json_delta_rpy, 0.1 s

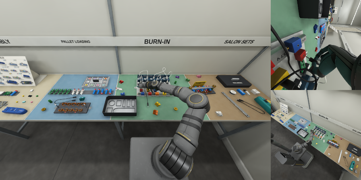R 643 101 64, 73 2 -68, 0 100 3, 2, tips 15 29 91, 16 47 92, 6 38 52. Base. Head 0 48. Camera 19 159 698, 67 0 -74, 0 -100 0

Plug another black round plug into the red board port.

{"arm": {"position": {"x": -1.4, "y": 0.5, "z": 0.4}, "rotation": {"roll": 0.3, "pitch": -3.3, "yaw": 0.0}, "grip": 0.00}}
